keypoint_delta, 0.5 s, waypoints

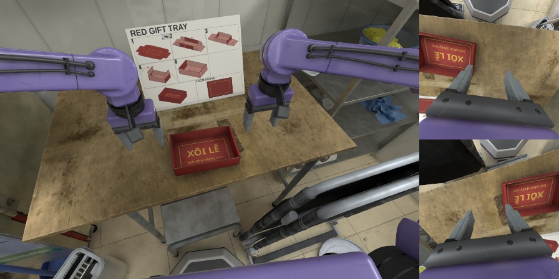R 144 413 358, 0 100 0, -98 0 -20, 70. L -170 413 294, 0 100 0, -98 0 -20, 71. Base. Head -6 54. Camera 575, 0 81 59, 100 0 0

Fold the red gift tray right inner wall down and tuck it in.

done
